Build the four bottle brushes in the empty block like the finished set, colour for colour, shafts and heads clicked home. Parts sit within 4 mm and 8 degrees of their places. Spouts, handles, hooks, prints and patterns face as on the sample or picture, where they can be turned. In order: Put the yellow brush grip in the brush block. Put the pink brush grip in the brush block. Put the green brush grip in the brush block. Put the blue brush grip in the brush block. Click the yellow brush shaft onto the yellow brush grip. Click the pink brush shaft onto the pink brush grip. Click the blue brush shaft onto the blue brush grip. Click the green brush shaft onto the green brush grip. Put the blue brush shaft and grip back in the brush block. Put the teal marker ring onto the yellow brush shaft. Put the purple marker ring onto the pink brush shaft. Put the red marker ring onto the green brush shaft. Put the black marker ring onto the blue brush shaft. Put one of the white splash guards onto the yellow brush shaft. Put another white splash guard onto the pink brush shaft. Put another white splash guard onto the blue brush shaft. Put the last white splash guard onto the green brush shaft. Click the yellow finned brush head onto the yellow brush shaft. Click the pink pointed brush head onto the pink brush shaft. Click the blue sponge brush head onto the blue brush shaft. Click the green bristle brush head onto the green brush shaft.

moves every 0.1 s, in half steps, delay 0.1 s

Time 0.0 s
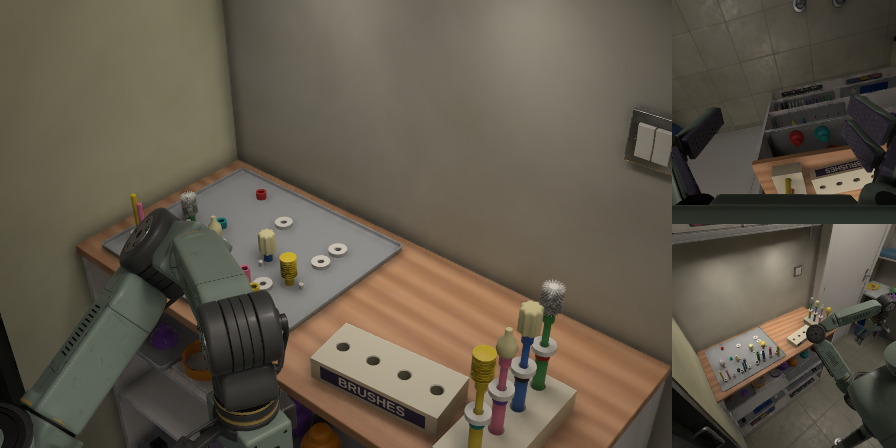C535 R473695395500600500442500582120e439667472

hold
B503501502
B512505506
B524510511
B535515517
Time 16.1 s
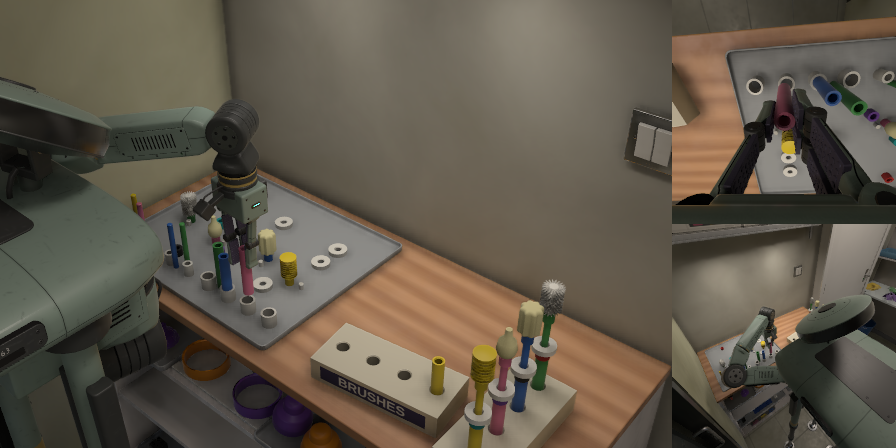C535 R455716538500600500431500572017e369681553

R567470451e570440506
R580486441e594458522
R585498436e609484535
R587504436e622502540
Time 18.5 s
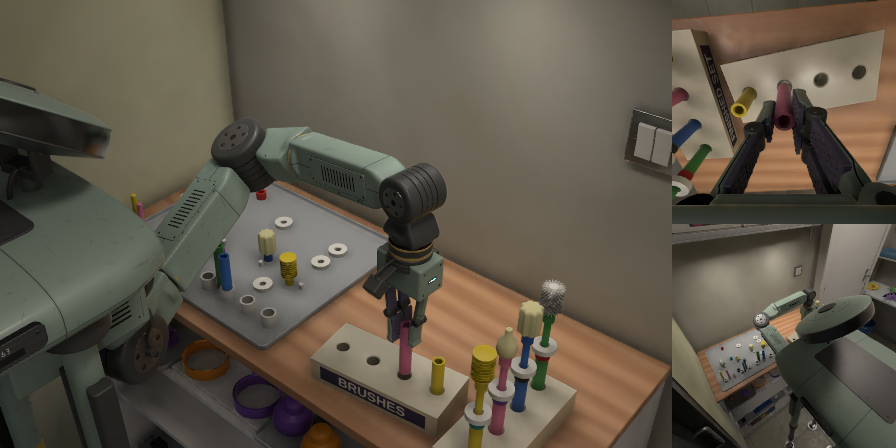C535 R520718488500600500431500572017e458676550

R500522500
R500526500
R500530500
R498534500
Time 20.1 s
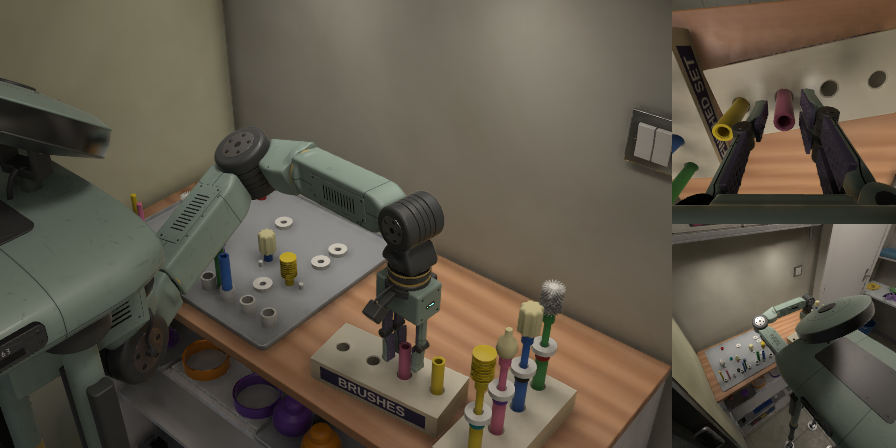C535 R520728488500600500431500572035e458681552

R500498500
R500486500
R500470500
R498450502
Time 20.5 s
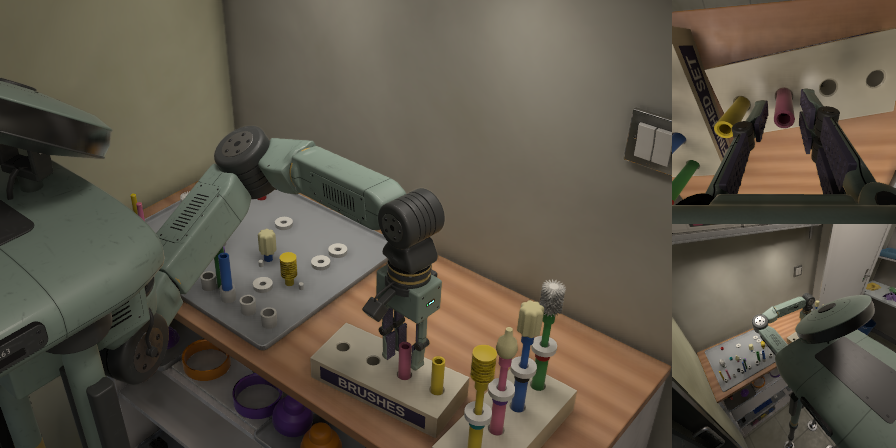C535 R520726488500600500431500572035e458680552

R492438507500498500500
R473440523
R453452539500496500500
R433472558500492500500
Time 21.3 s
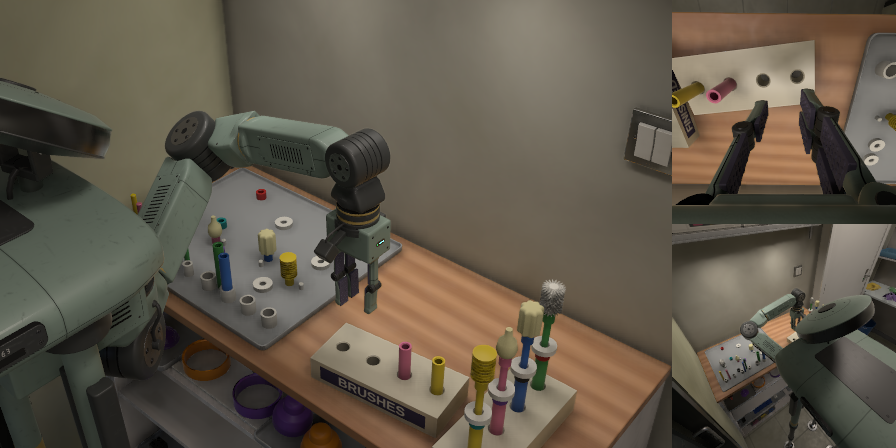C535 R500712505501600500424501565035e437677561

R409510575502480502500e379518522
R411508573502480502500e364498504
R411508573500480502500e360498493
R411508573500480500500e357494478
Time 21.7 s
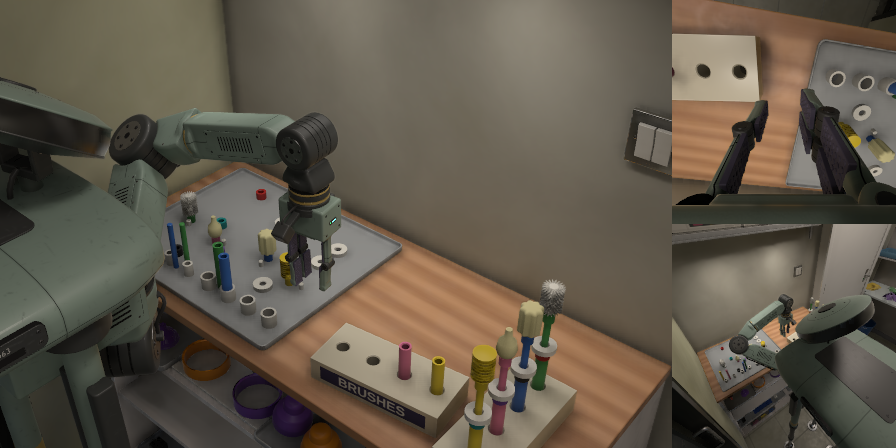C535 R482714521500600500416500554035e412681566

R411510573500482502500e365500470
R411508575502482502500e368496456
R413508574502482502500e383504453
R411506575500482502500e386498441
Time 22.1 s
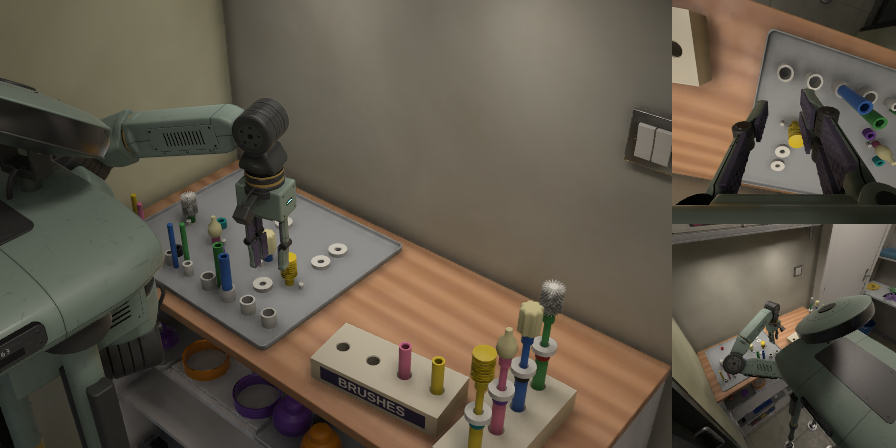C535 R461716539500600500408500540035e377681558

R414508572500486500500e400506442
R421508565502490500500e415496437
R429508559502492502500e433500447
R448504544502494502500e460506467
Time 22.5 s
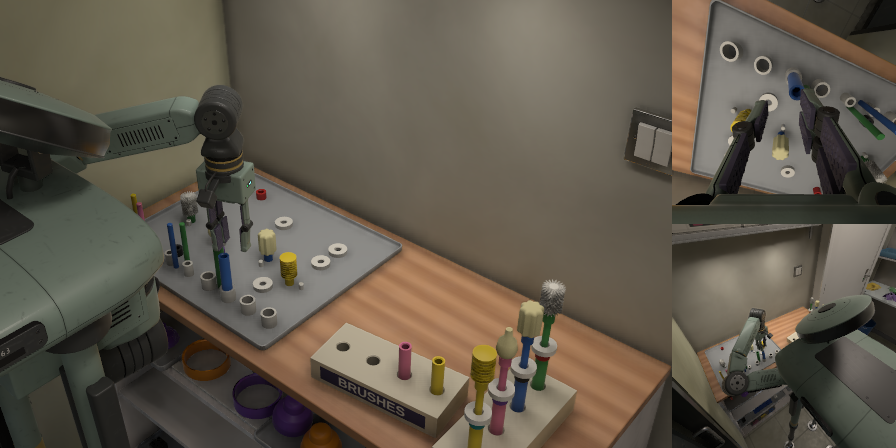C535 R446717551500600500406500533035e361682548

R468504528500496500500
R485504513
R495502505
hold
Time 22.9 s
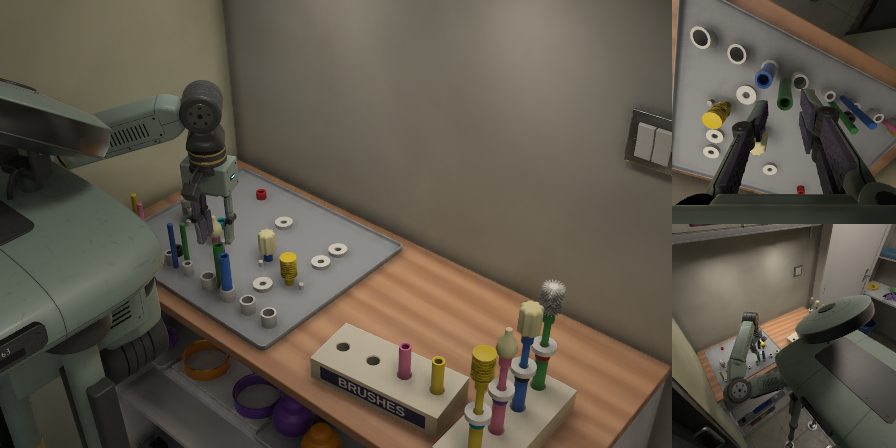C535 R440718557500600500405500531035e355684544

hold
R500510500
R500520500
R500536500e492496490
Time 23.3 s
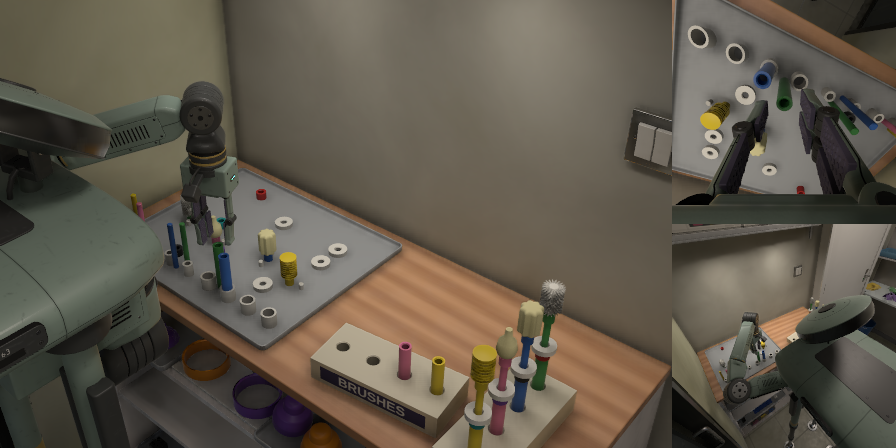C535 R440719557500600500405500531035e355684544

R500546500e488484481
R500540500e491490486
R498528500
R500514500
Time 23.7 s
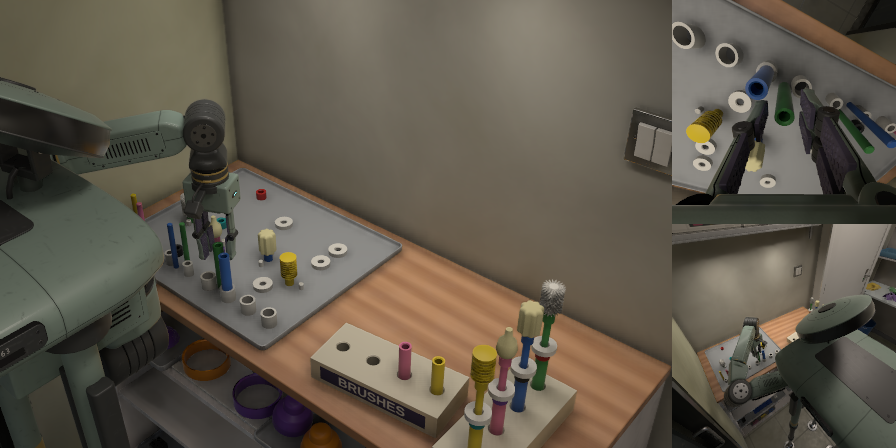C535 R440727557500600500405500531035e353683542

hold
hold
R500500500
R500500500500500500465
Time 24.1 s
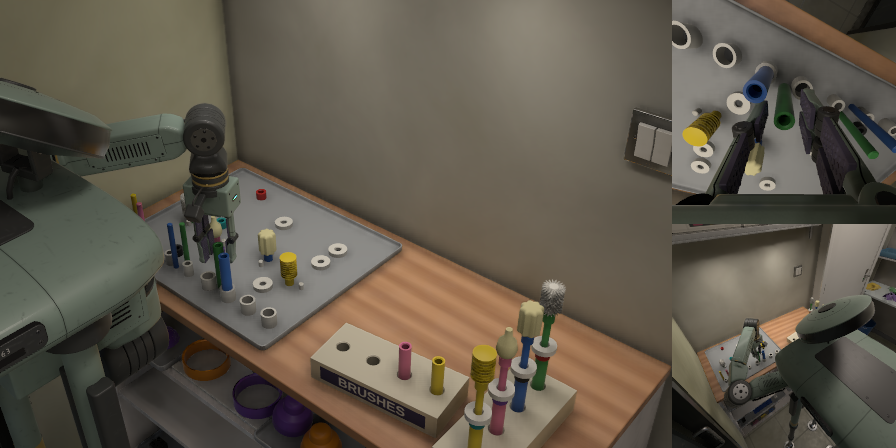C535 R440728557500600500405500531035e353684542

hold
hold
hold
hold
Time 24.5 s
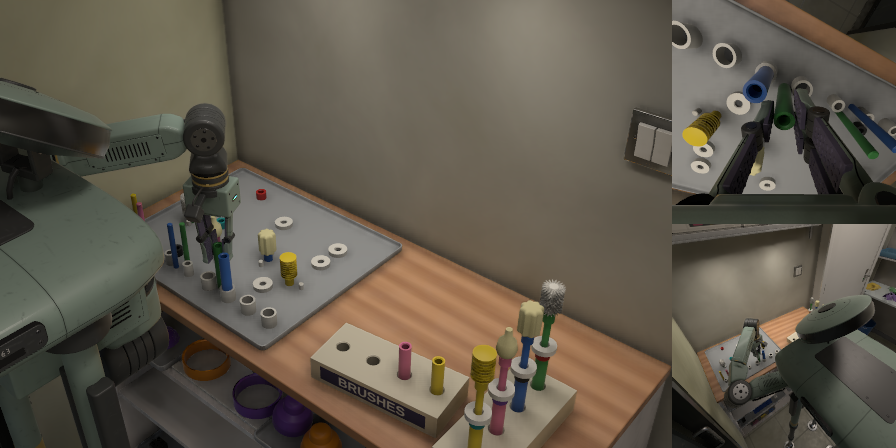C535 R440728557500600500405500531018e353684542

hold
hold
hold
R500498500
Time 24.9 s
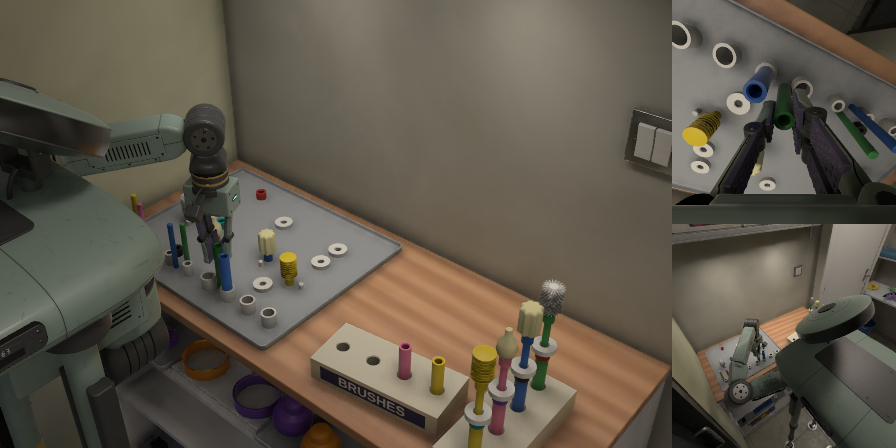C535 R440728557500600500405500531017e353684542

R500488500
R500472500
R502452500
R506436501
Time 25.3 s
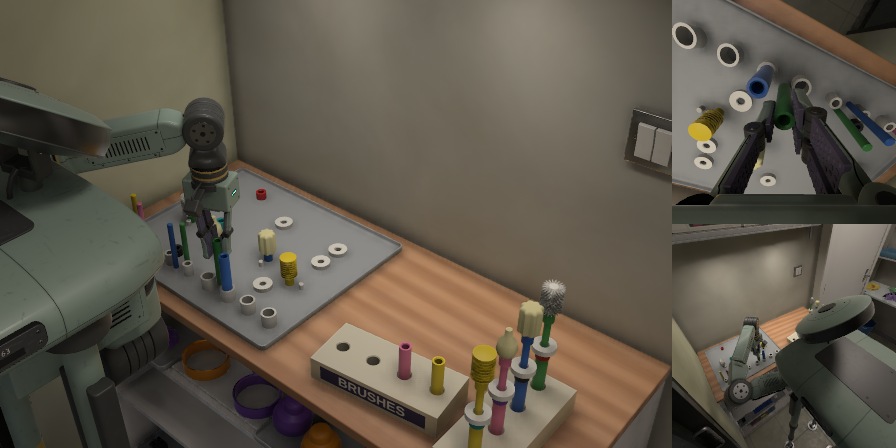C535 R440724557500600500405500531017e353683541

R524436503
R548442506
R575460503e575478550
R597474498e590482558
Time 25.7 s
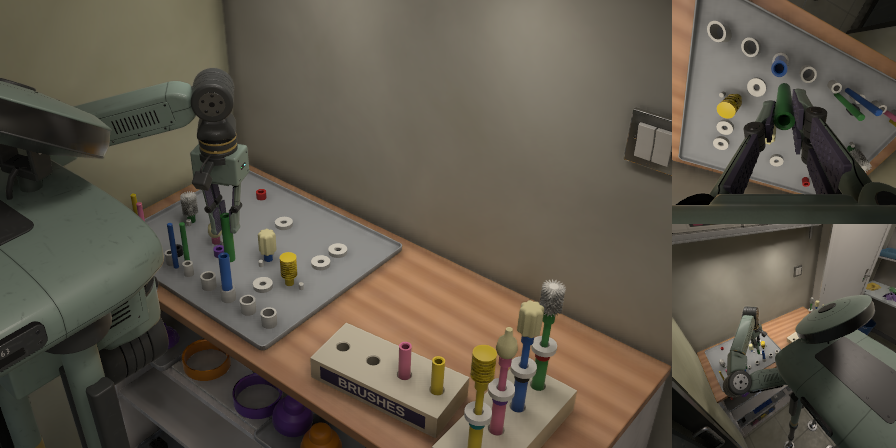C535 R447712557500600500405500531017e359676543

R602490480
R602496462
R592500440e584480530
R579502425e581492531
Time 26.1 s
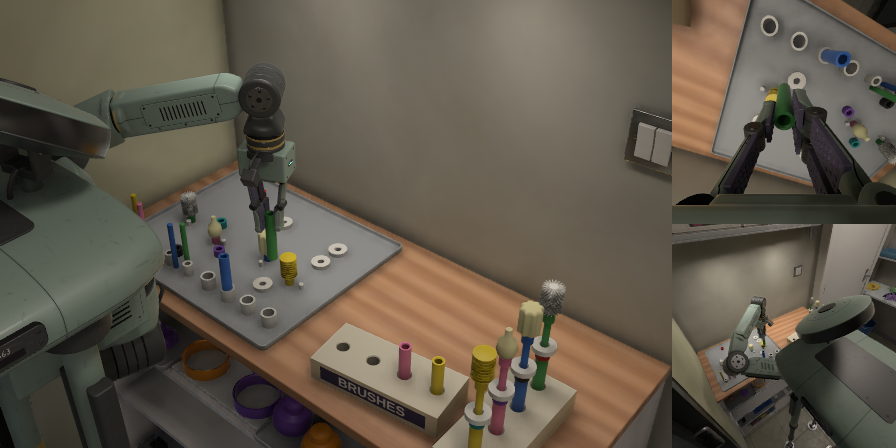C535 R467709552499600500405499531017e378671553

R565502411e577506532
R557502404e578506527
R547504402e581508523
R546504399e587502516
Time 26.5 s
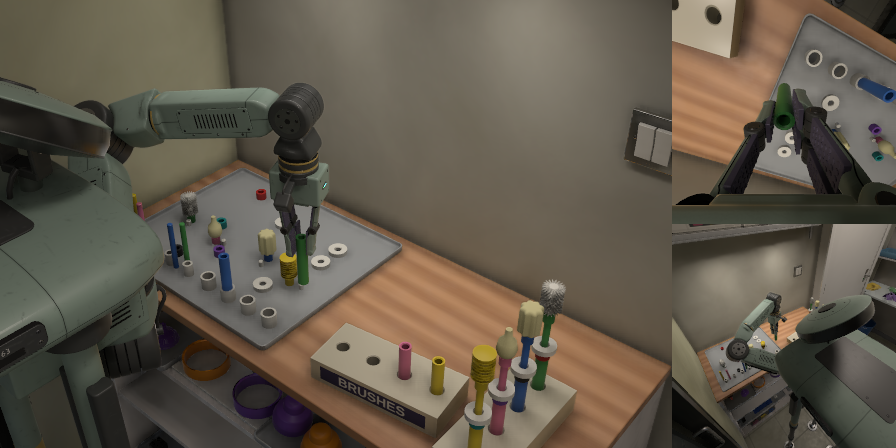C535 R481710533500600500405500531017e395670559

R547506402e593504513
R549508404e601504507
R548512418e596504502
R546516434e590514500
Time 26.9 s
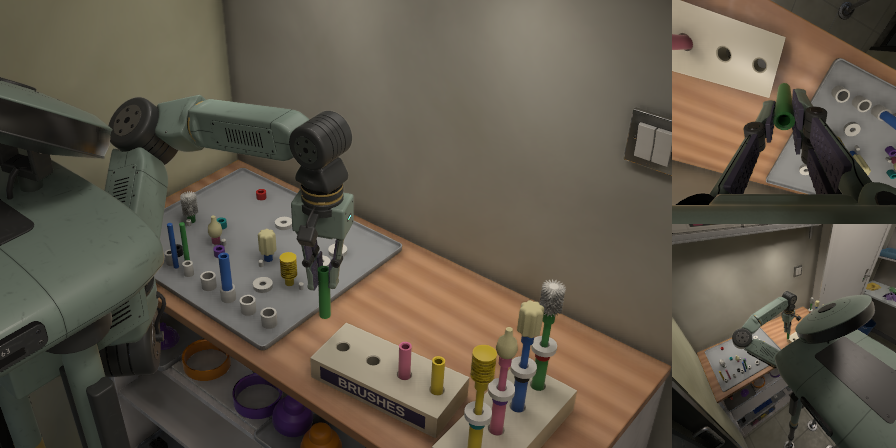C535 R490711513500600500405500531017e414671561

R536518456e567518502
R521520476e536514501
hold
R500504498
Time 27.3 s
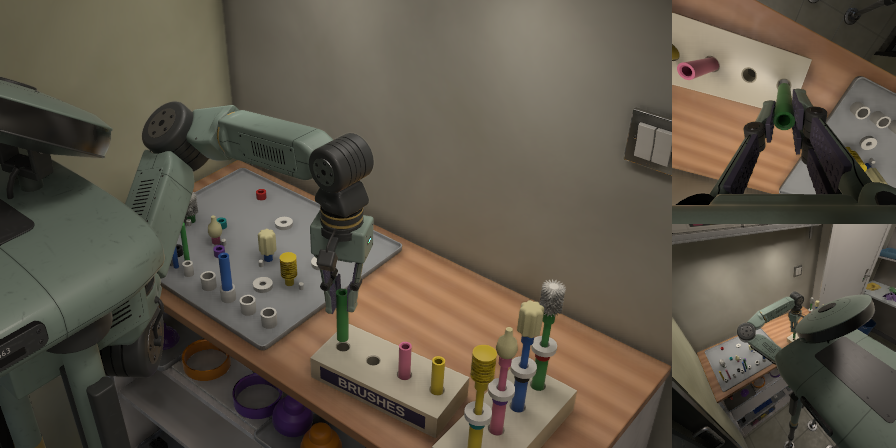C535 R496715505500600500405500531017e428673561

hold
hold
R500508502
R500516502
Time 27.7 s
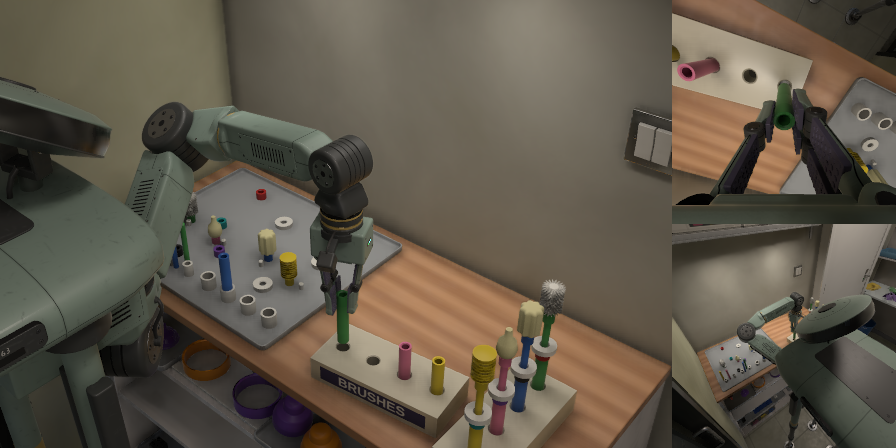C535 R496715504500600500405500531017e428673561

R500522502
R500522500
R500522500
R500524500
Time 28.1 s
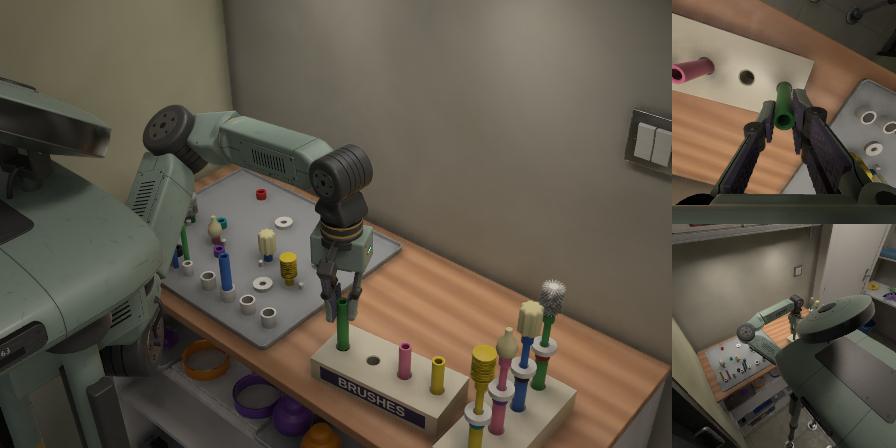C535 R496719505500600500405500531017e428675562

R500532500
R500536500
R500530500
R500520500
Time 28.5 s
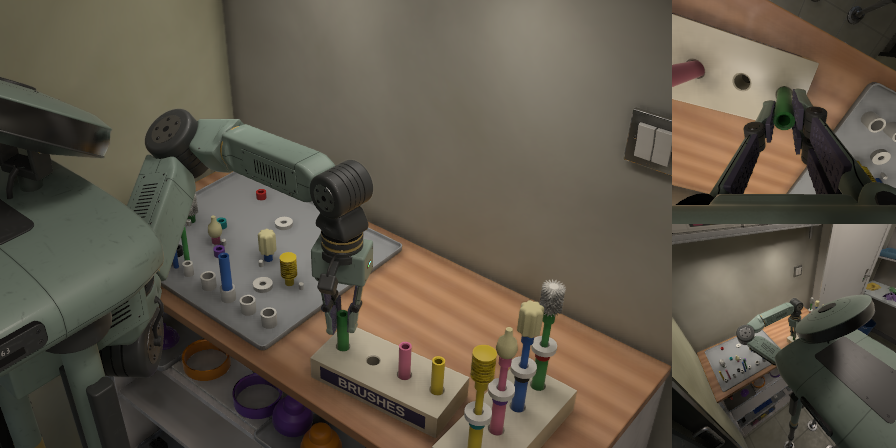C535 R496726505500600500405500531017e428677563

hold
hold
R500502500
hold
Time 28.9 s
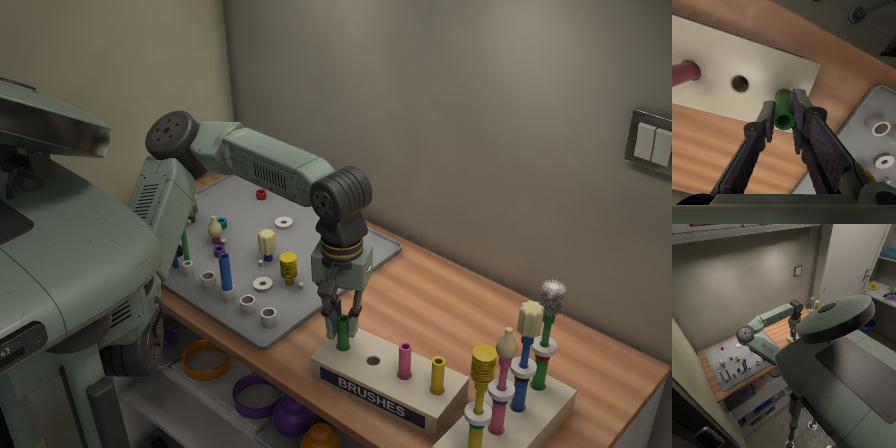C535 R496728505500600500405500531017e428679563

R500502500500500500517
hold
hold
hold
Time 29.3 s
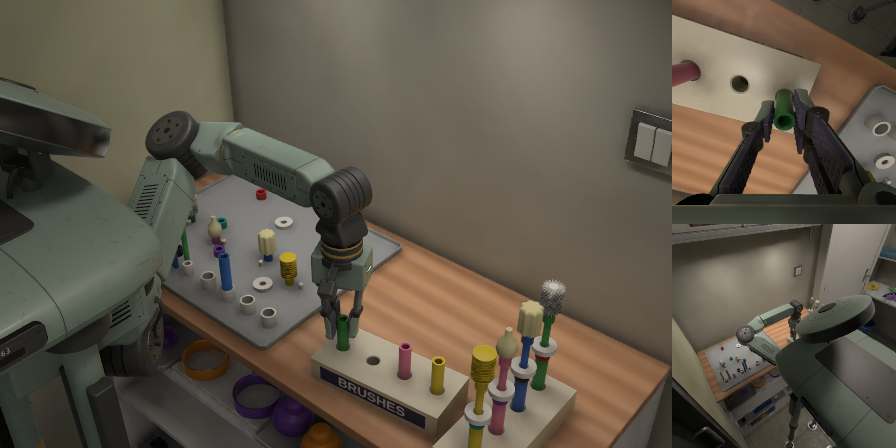C535 R496728505500600500405500531024e428679563

hold
hold
R500498500
R500486500
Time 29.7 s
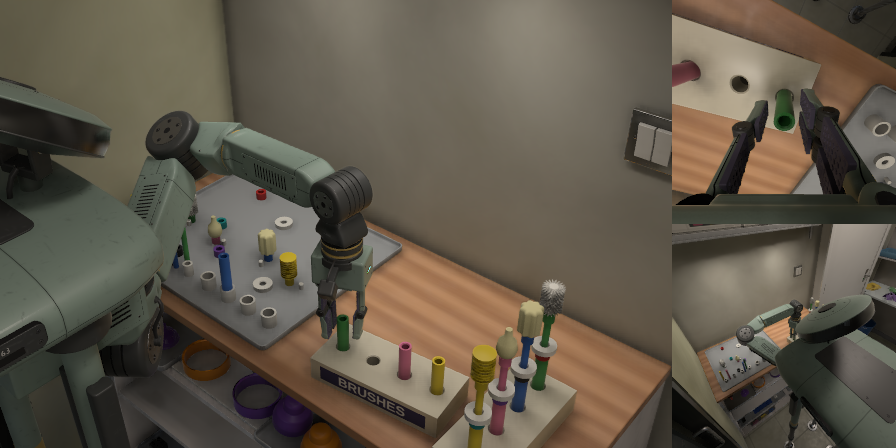C535 R496728505500600500405500531035e428679563

R500470500
R498450502
R492440507
R475444521
